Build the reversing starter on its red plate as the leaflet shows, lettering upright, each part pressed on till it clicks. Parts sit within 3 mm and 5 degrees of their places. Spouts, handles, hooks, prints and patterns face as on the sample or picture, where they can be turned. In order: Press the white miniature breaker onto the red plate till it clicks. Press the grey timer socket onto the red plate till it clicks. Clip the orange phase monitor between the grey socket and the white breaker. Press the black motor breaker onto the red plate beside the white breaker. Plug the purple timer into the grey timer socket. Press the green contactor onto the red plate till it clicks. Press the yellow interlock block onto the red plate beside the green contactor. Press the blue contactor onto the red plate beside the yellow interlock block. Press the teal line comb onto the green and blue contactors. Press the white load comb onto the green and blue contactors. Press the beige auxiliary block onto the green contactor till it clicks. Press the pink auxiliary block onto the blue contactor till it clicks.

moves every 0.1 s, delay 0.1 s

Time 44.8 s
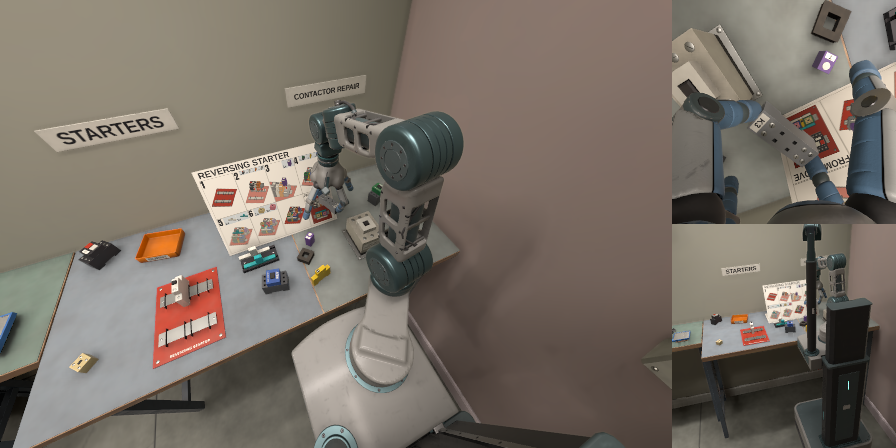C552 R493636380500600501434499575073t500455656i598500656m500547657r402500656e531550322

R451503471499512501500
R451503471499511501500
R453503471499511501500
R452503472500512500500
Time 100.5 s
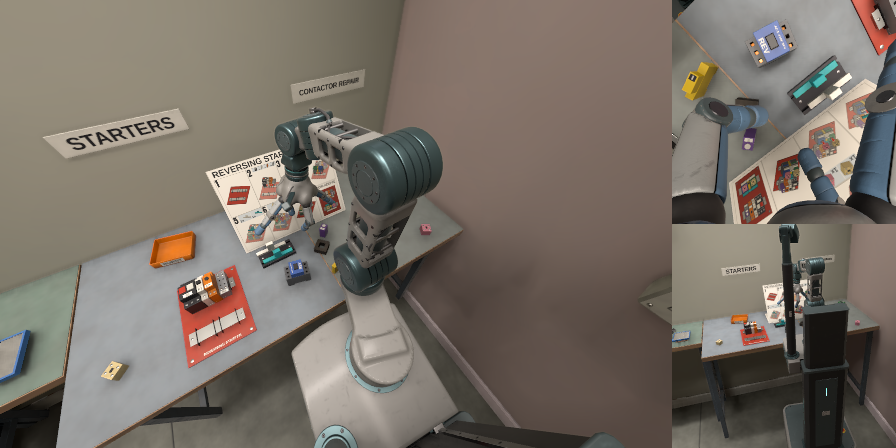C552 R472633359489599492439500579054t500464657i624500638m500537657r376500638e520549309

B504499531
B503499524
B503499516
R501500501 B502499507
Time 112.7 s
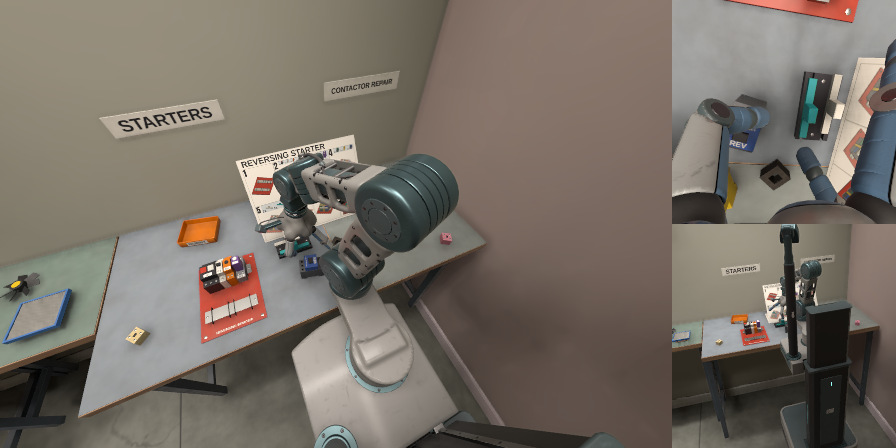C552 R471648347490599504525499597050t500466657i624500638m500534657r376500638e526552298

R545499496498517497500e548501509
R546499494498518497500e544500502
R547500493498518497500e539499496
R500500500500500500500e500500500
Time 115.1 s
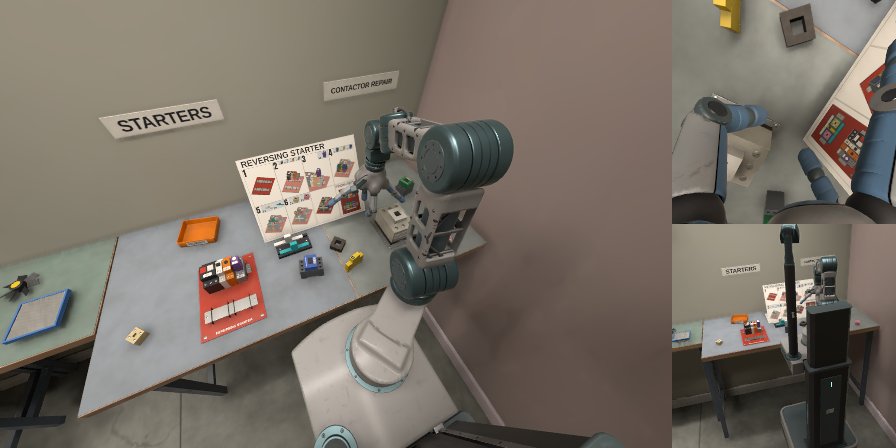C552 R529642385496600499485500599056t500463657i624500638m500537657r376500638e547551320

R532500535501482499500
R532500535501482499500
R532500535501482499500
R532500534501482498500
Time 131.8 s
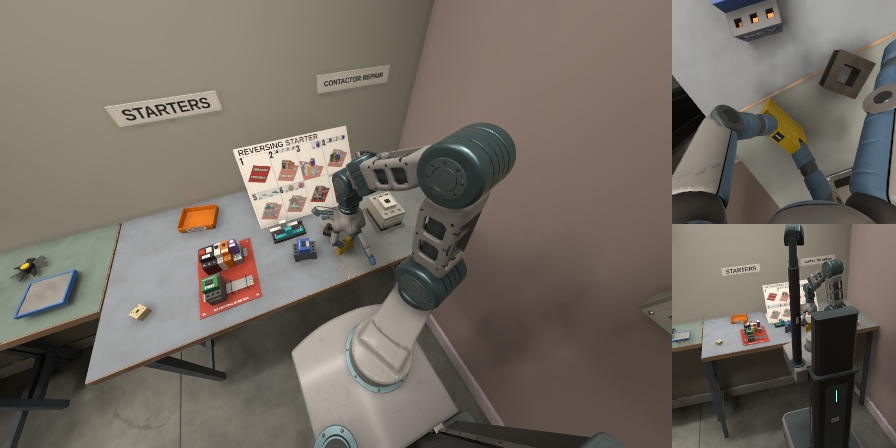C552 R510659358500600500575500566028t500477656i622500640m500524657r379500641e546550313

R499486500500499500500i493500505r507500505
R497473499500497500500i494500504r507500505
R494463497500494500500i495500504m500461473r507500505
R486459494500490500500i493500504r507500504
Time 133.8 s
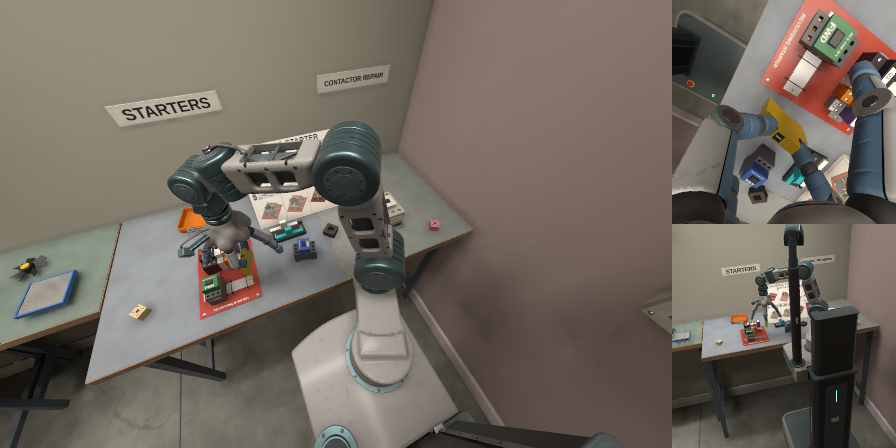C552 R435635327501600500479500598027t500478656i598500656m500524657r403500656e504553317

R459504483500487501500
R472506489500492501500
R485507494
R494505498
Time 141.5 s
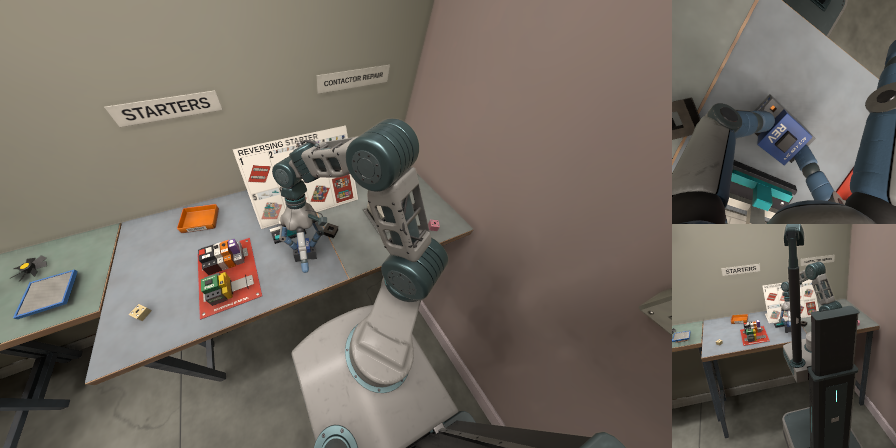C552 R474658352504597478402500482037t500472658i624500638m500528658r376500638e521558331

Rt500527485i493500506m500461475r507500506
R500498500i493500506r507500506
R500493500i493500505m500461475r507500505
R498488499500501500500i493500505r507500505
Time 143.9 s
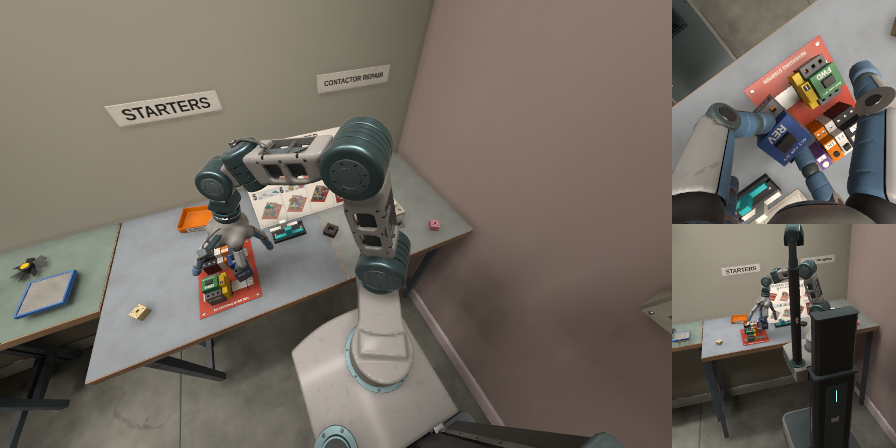C552 R430638327481598488447500585033t500474656i598500655m500526657r402500655e510552320

R483499490500512500500
R489504493500506500500
R495503497
hold
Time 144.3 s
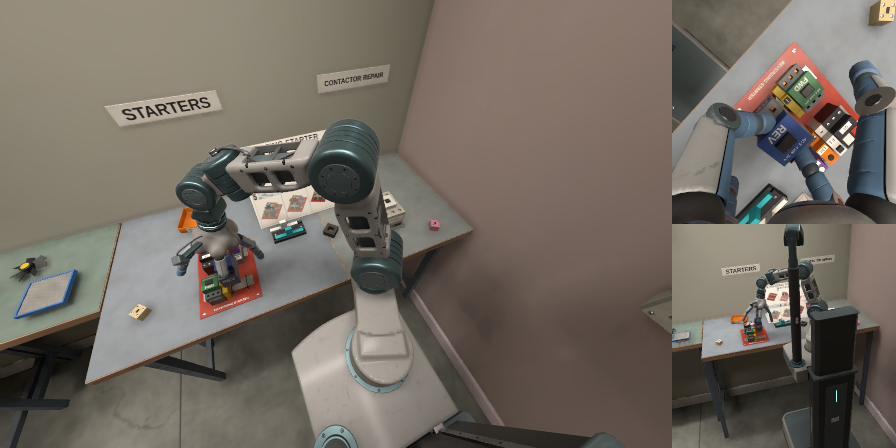C552 R424638323479597491461500592033t500474656i598500655m500526657r402500655e505553318

hold
R500505500e500504502
R500512500501500501500
R501521500
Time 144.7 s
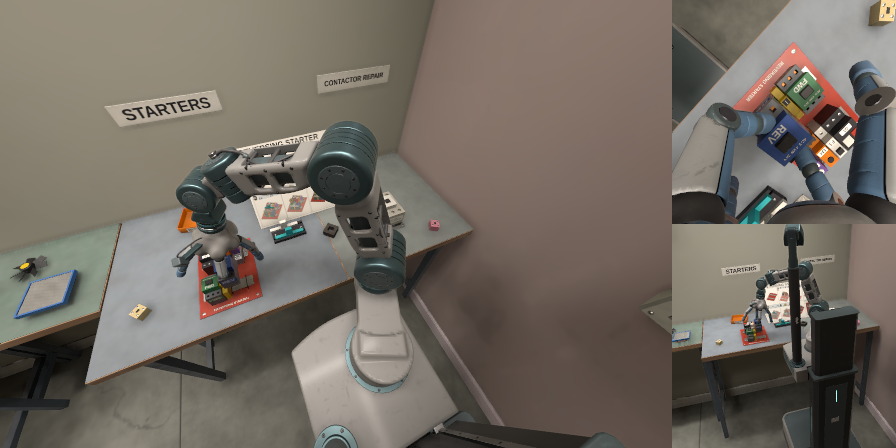C552 R423640323479597491461500592033t500474656i598500655m500526657r402500655e505553319

R501526500
R501527500
R501523500
R500517500
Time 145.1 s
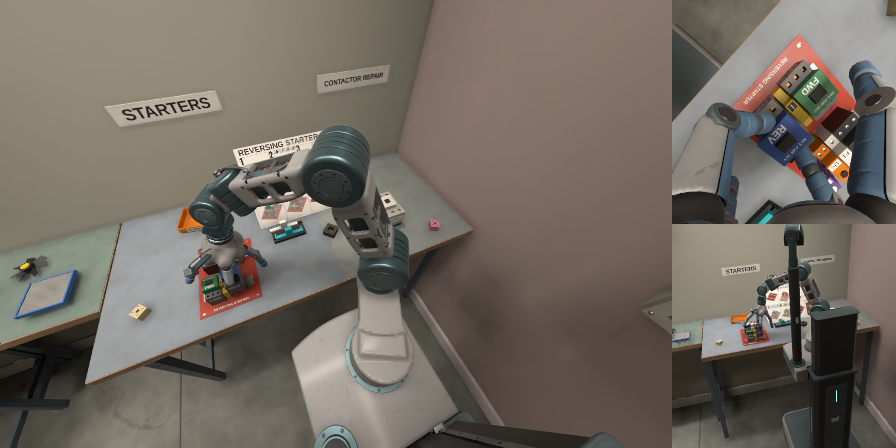C552 R424651323479597492461499592033t500474656i598500655m500526657r402500655e502555319

R500511500
R501508500
R501508500
R500509500
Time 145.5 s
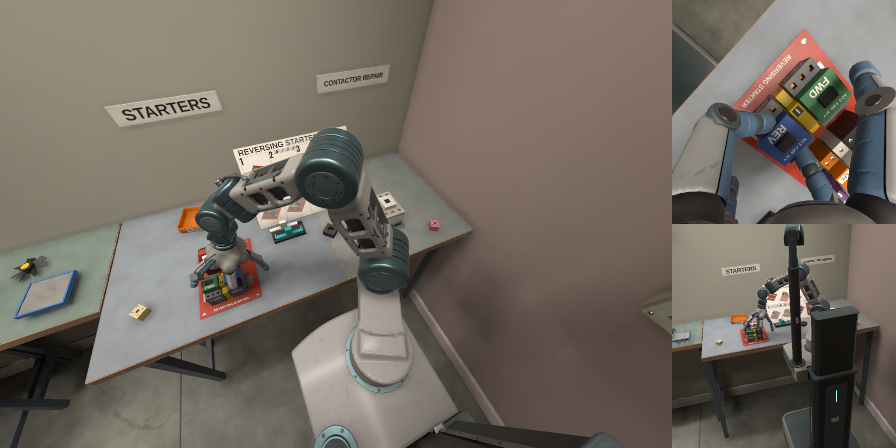C552 R423656323479597492461499592033t500474656i598500655m500526657r402500655e499557320

R500510500
R501513500
R501515501500501499500
R500515500
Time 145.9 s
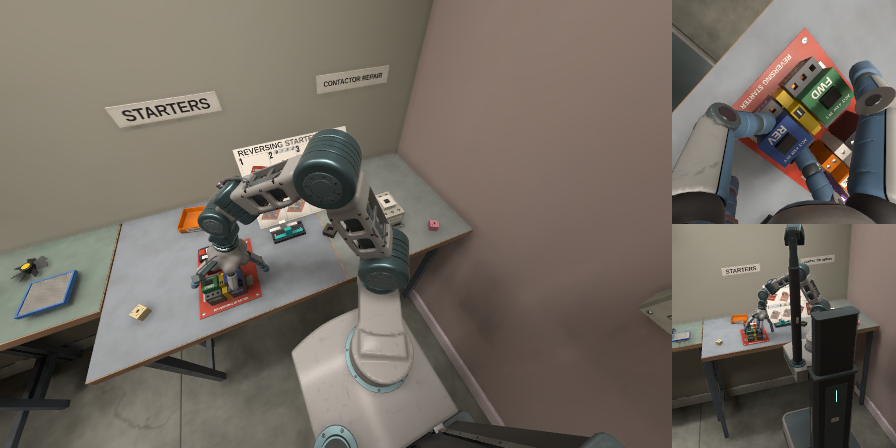C552 R423658323477597492461498592033t500475656i598500655m500526656r402500655e498557320

hold
hold
R500507500
R500501500
R500498500
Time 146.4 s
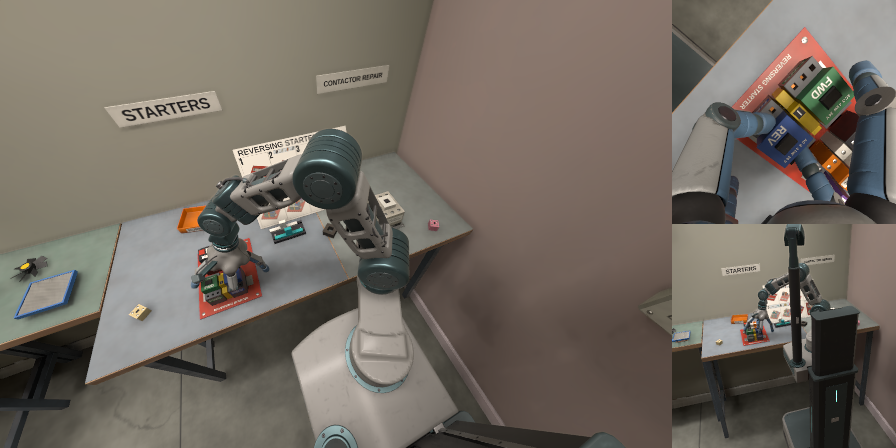C552 R423658323478597492461499592033t500474656i598500655m500526656r402500655e498557320

R500497500
R500497500
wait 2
R500499500t500514494m500479490
Rt500500499m500500499
Rt500498500m500502500
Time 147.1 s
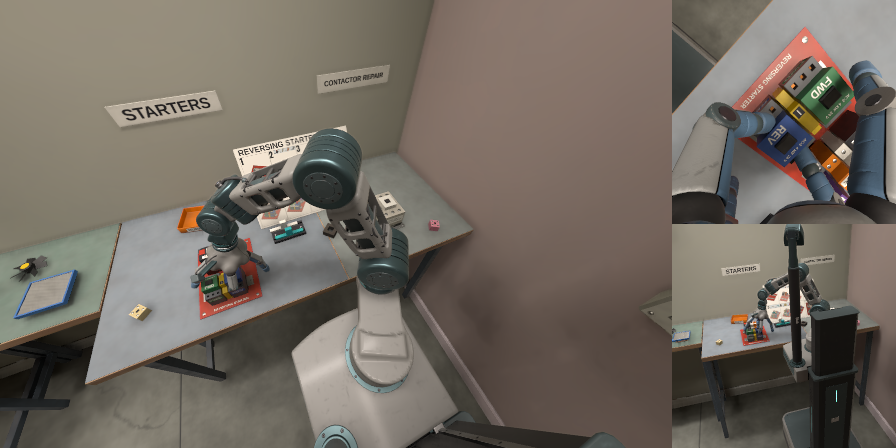C552 R423657323478597492461499592034t500474656i598500655m500527656r402500655e499557320

R500500500t500496500m500504500
Rt500497500
Rt500497500i502500499r498500499
Rt500497500i512500494m500503500r488500494
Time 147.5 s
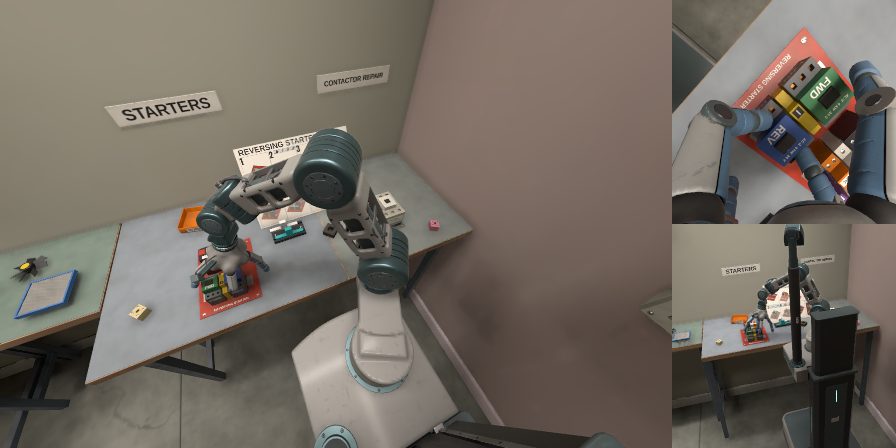C552 R423657323478597492461499592042t500470656i598500655m500531656r402500655e499557320

Rt500497501i515500491m500503501r485500491
R501497500i515500491m500503501r482500489
R501490500t500498501i513500491r486500490
R502482503500502500500t500503501i513500490m500496501r488500490
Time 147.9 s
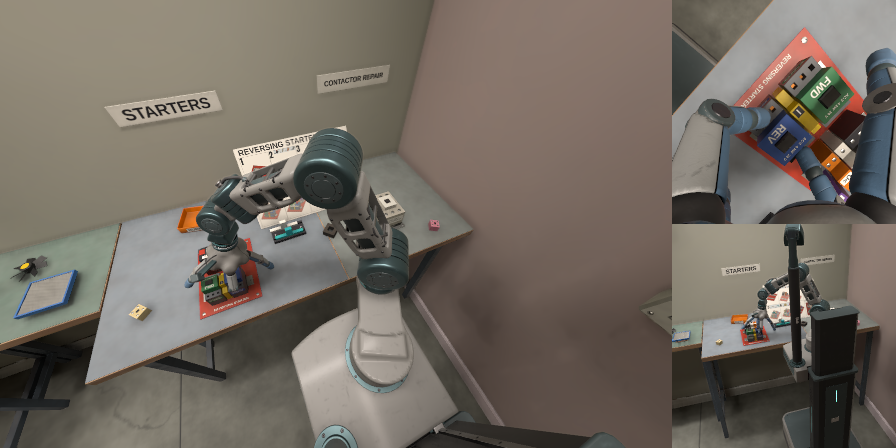C552 R424657323478597492461499592048t500467657i611500648m500533657r388500648e499557320

R506475508500505500500t500504500
R510477514500511500500t500502499m500496499
R513486518500516500500t500511496i498500502m500483493r501500501
R514496520500519501500t500501501i501500499m500499500r499500499
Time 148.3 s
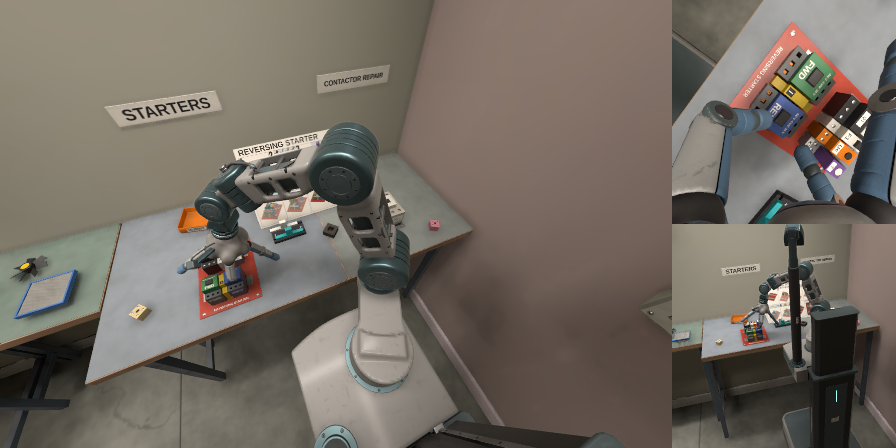C552 R426647327477597495472499596041t500470657i623500639m500529657r377500639e505554319

R515500521500519501500t500499501
R515501521500519501500t500496502
R515502521500520501500m500504501
R515502520500520501500
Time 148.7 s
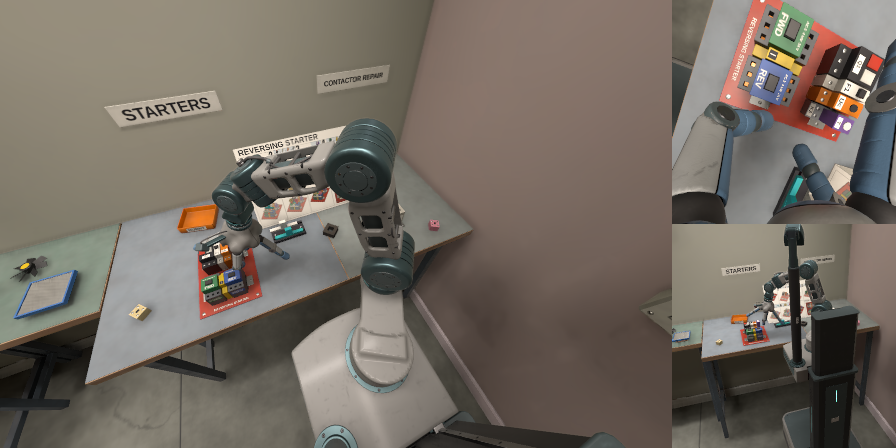C552 R433647336475597501500499600038t500471657i624500638m500528657r376500638e511553319

R515502520500520501500
R515502521500519501500
R514502521500519501500
R515502520501519501500
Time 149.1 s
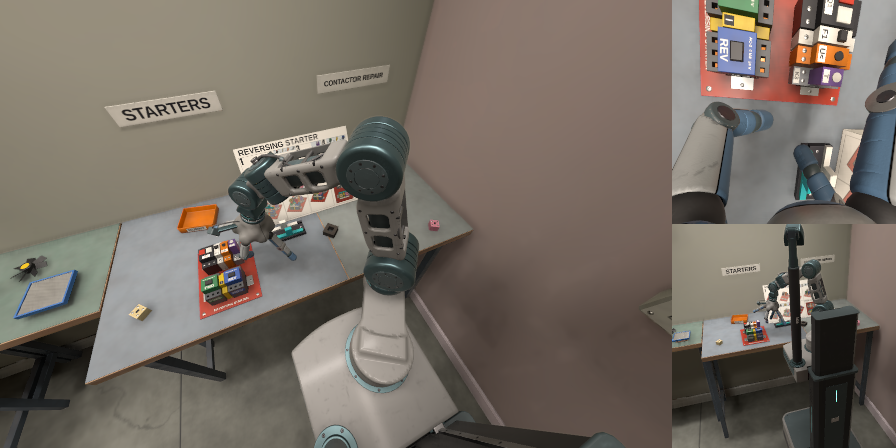C552 R439648345475596508529499596040t500471658i624500638m500529657r376500638e516552319

R515502520501520501500
R514502520501520501500
R514503521501519501500
R515502521501519501500
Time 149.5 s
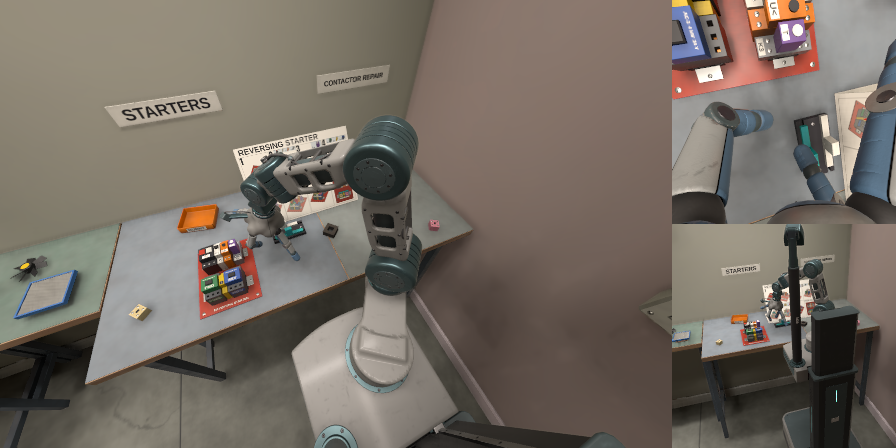C552 R445649354477596516556499583040t500471658i624500638m500529657r376500638e518552320

R515502521501520500500
R514502520501520500500
R514503520501519501500
R515505520501519501500
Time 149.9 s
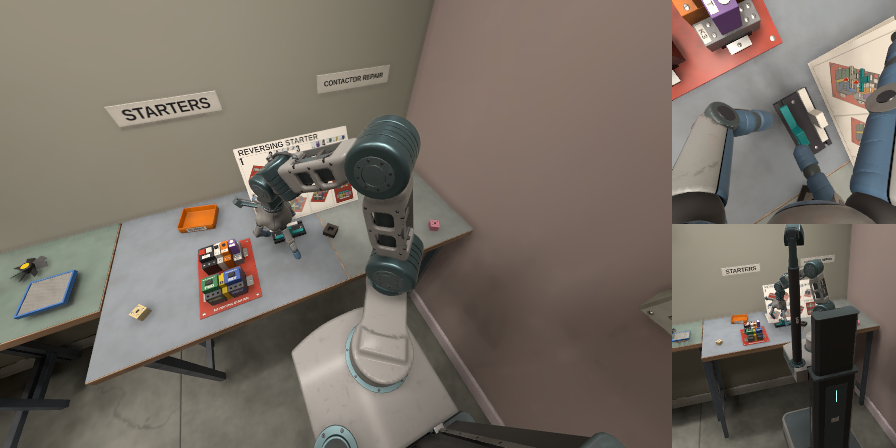C552 R451650362481596522575499566040t500471658i624500638m500529657r376500638e519552320

R514508520501519501500
R510511516501516500500e494506506
R507512510501510500500
R505510505500505500500
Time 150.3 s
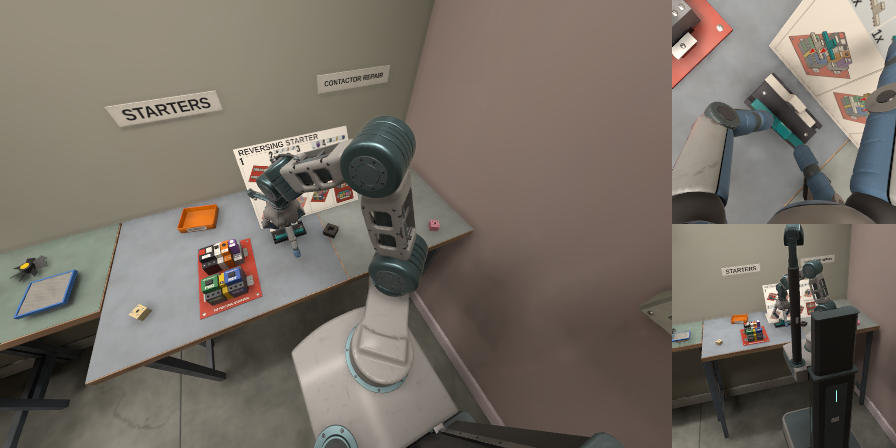C552 R457654371488595528591500542040t500471658i624500638m500529657r376500638e518553322

hold
hold
hold
R500500500
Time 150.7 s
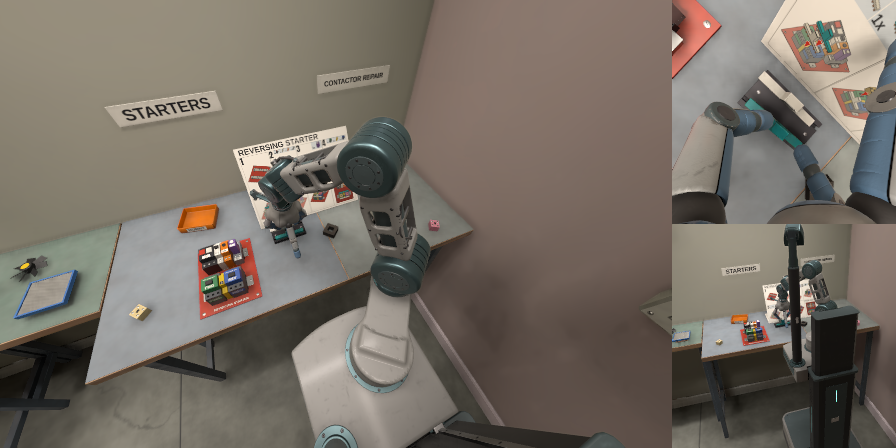C552 R457656372488595528592500539040t500471658i624500638m500529657r376500638e517554323

hold
R500502500
R499505500
R499509500
R500513501
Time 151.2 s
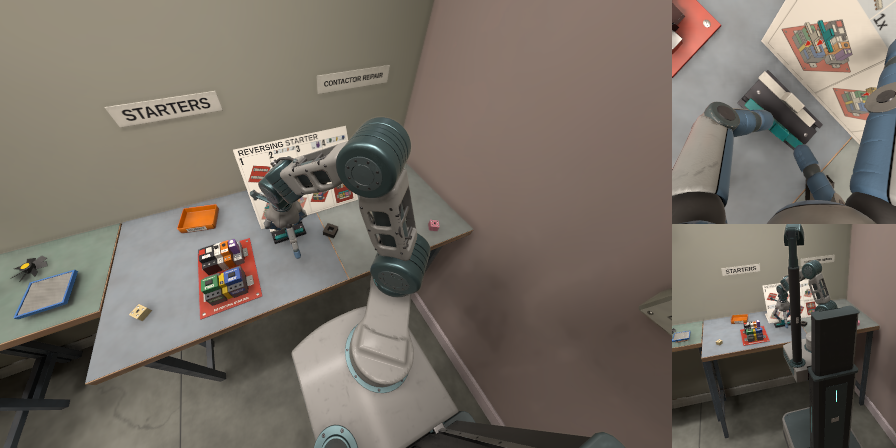C552 R457657372488595528592500539040t500471658i624500638m500529657r376500638e516554324

R500514501t500512500m500489500
R500511500m500488500
R500507499t500513500m500488500
Rt500506500m500495500
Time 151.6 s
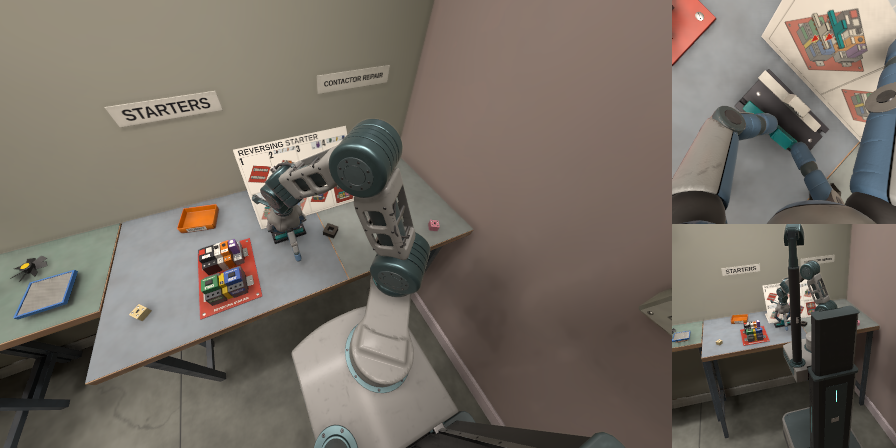C552 R457662372488595528592500539024t500479658i624500638m500522658r376500638e513555325

Rt500506497i499500500m500491496r501500500
R500501500500499500500t500515490i497500503m500475485r503500503
Rt500524483i493500506m500463473r507500506
Rt500525483m500462471
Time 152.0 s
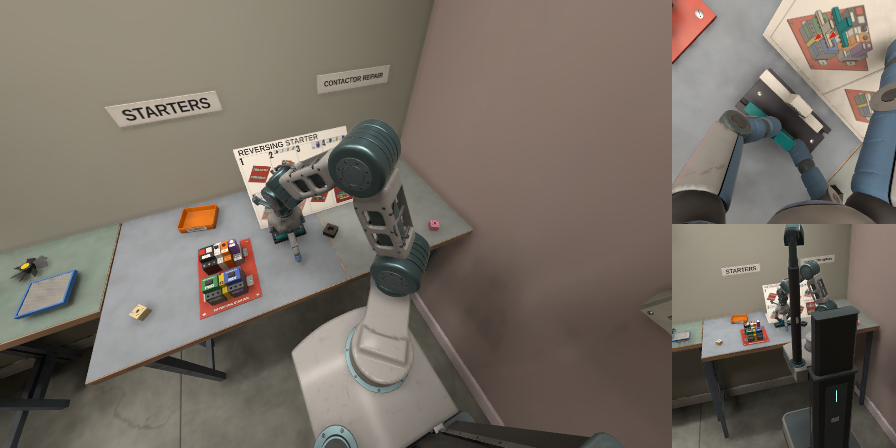C552 R457663372488595528592500539019t500482658i623500639m500520658r377500639e513556325

R500496500t500526483i493500505m500462471r507500505
R500491500t500525484i493500505r507500505
R498483498i493500505r507500505
R494474494i493500505r507500505
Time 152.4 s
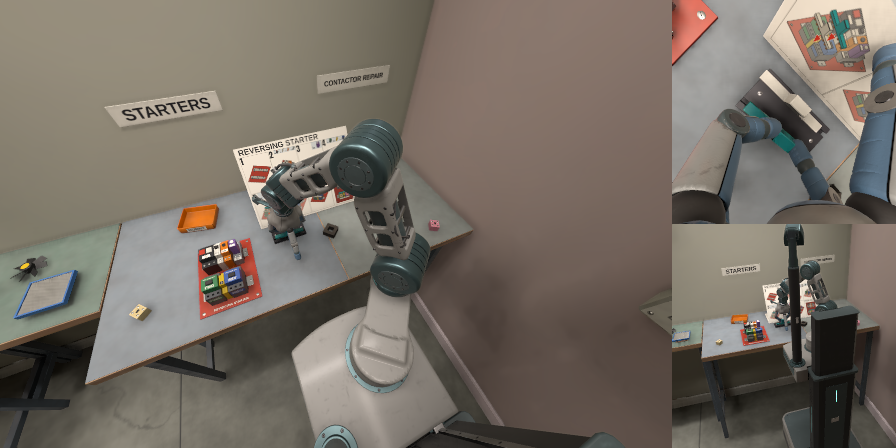C552 R457662372488595528592500540017t500483656i616500645m500519657r384500645e514555325

R485470486i493500505r507500505
R476475476i493500504r507500504
R469481469i493500504r507500504
R466485465
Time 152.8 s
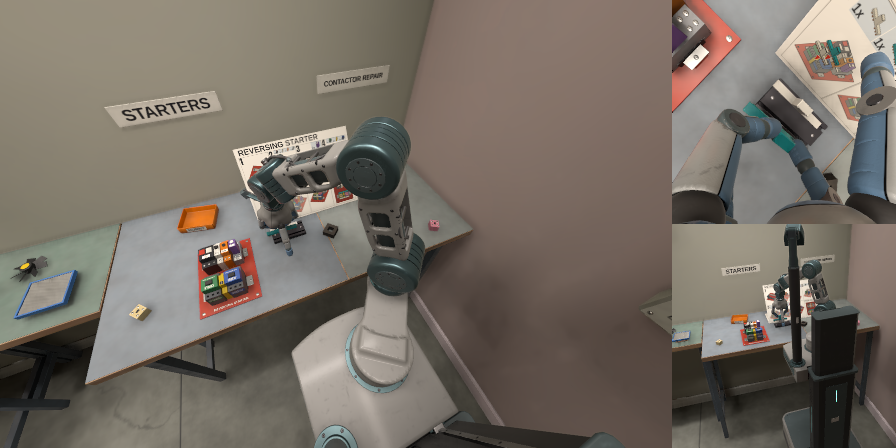C552 R451650366487595528592500540017t500483656i607500651m500519657r393500651e515553321

R465487464500501500500i495500503r506500503
R465488464
R465488464
R465488464
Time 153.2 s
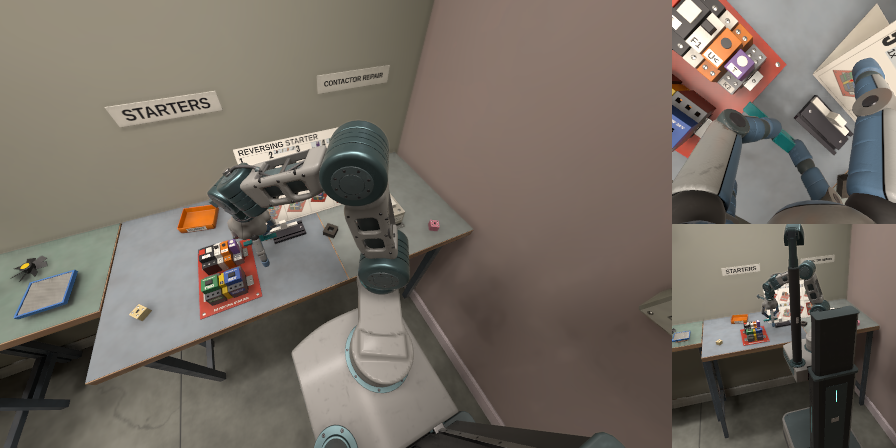C552 R439645353488595528592500539017t500483656i601500655m500519657r399500654e508553317

R465488464
R465489465
R467493467
R471501470
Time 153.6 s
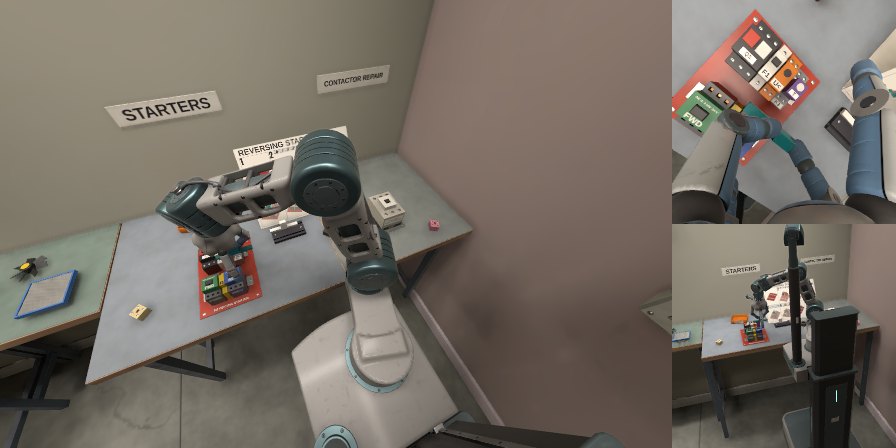C552 R422639336488595528592500539017t500483656i599500655m500519657r401500655e496554312

R479507478
R489511489
R497510497
hold
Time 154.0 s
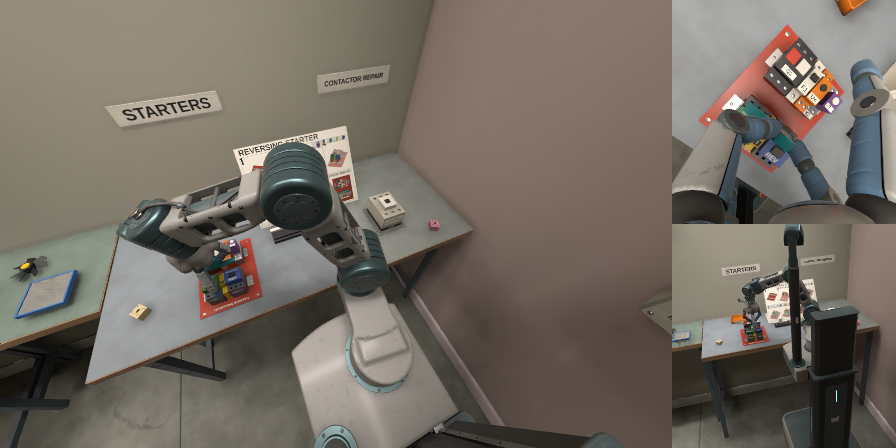C552 R413641326488595529592500539017t500483656i599500655m500519657r401500655e487556308

Rm500461471r502500501
hold
hold
R500506501500500498500
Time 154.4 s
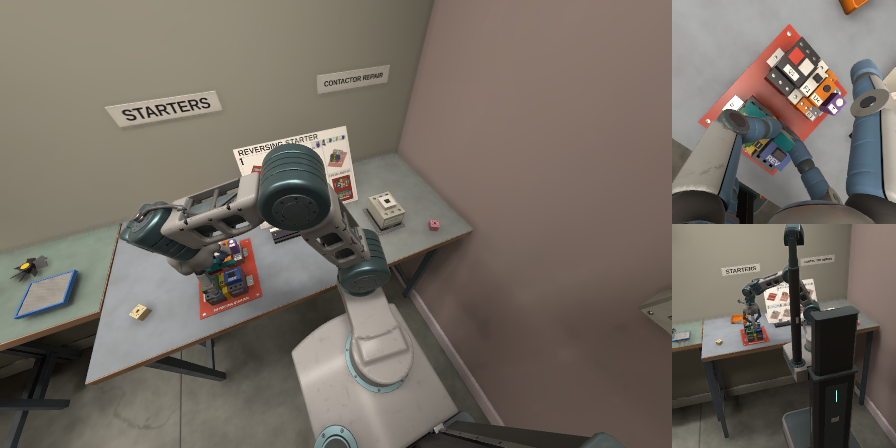C552 R413642326488595528592500539017t500483656i599500655m500519657r403500656e487556308

R500511502500501496500
R499515501500500496500
R499517501e492507500
R500514500e498507501
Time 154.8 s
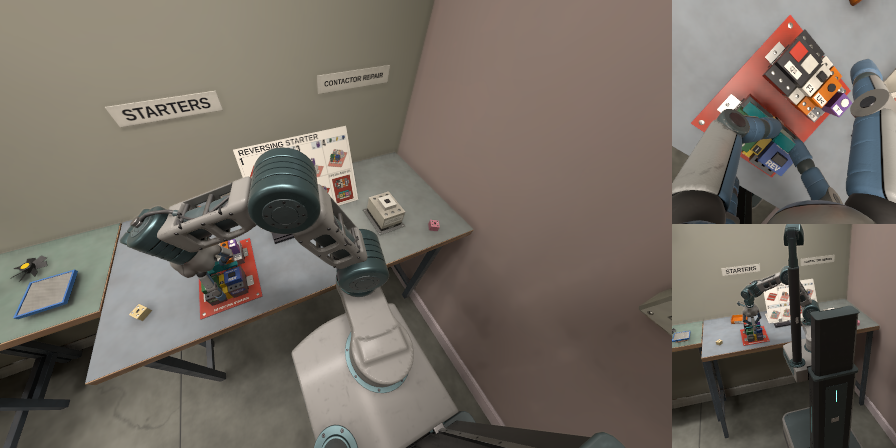C552 R413647327492596528592496539017t500483656i599500655m500519657r403500656e483558308

R501510500
R501508500
R500510500
R500510501
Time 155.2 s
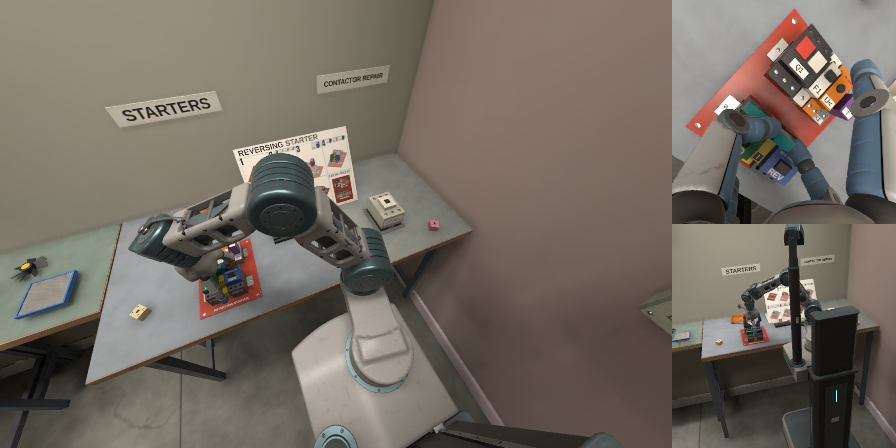C552 R413652327492596529592496539017t500483656i599500655m500519657r403500656e482560308

R501510500t500524486m500461470
R501513500
R501516501500500499500t500525484m500462472
hold
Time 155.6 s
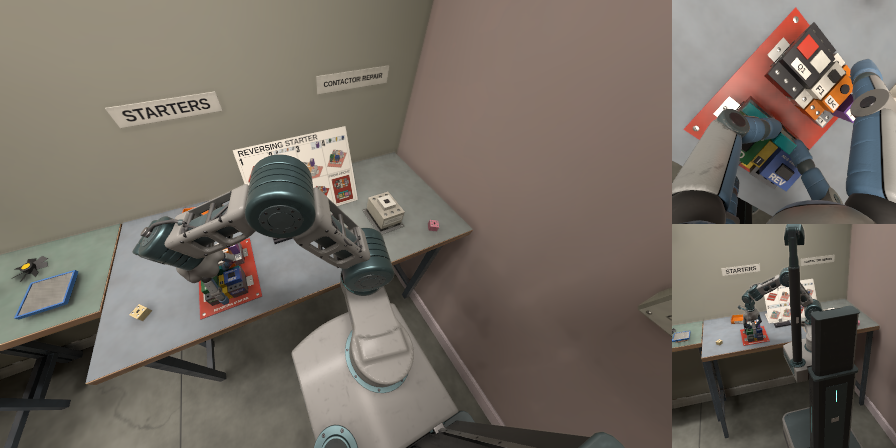C552 R412654327491595529592497539017t500483656i599500655m500519657r403500656e481561308

hold
hold
R501511501
R502514501
R502514501
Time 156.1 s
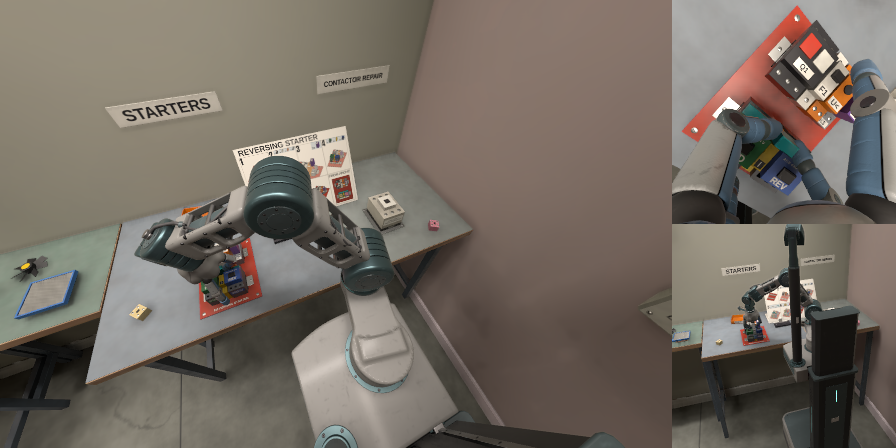C552 R412655327491595529592497539017t500484655i599500655m500520657r403500656e480561308

R502513501
R502507501
R502502501
R502499501
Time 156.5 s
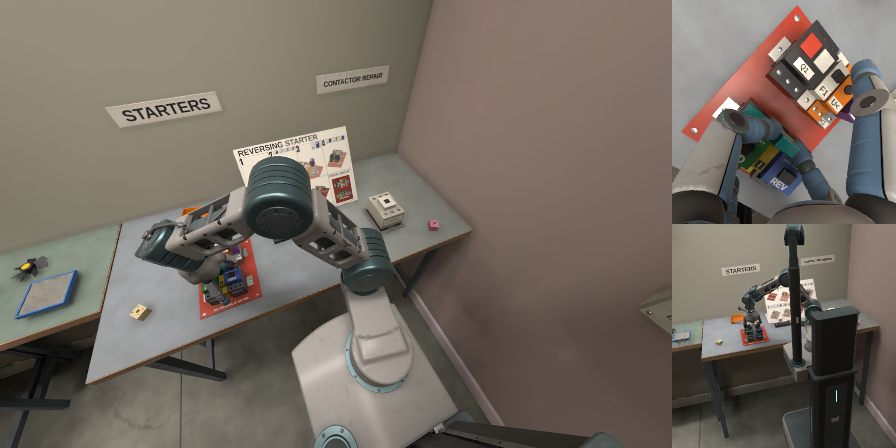C552 R412655327491595529592496539017t500484655i599500655m500520656r403500656e480561308

R502497501
R502497501
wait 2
R502498501t500513493m500478488
R502499501t500501500m500501500
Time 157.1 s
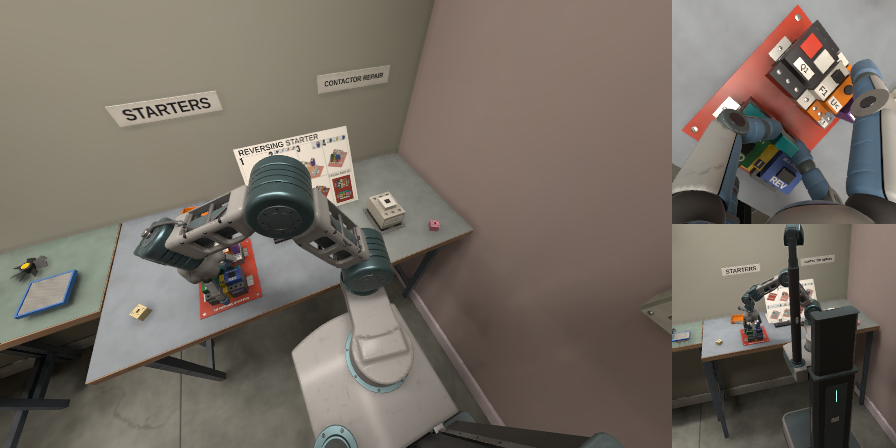C552 R413655326492596529592496539018t500484655i599500655m500520657r403500656e481561308

Rt500498500m500502500
Rt500496500m500504500
R501500501t500497499m500504499
Rm500503500
R500499500t500499500
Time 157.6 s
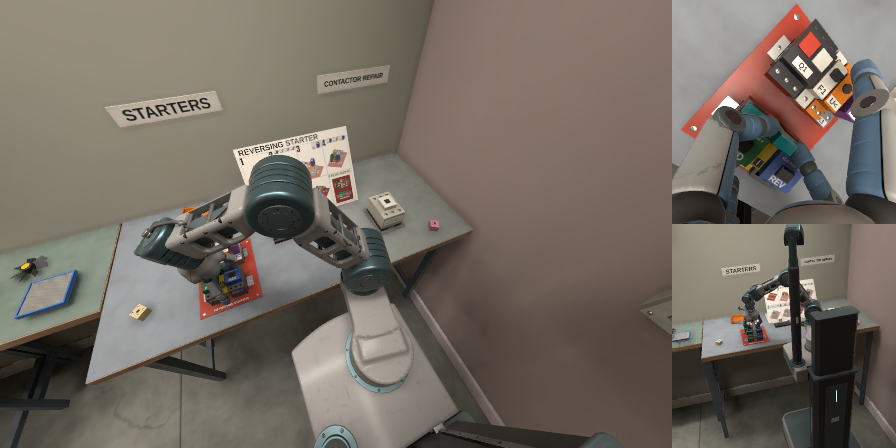C552 R413655327492595529592496539026t500479656i599500655m500524657r403500656e481561308

R500494500
R500487500t500496502i525500483m500501501r473500482
R501477505500498500500t500502499i523500484m500493497r475500484
R502472511499494500500t500510496i513500491m500481492r485500490
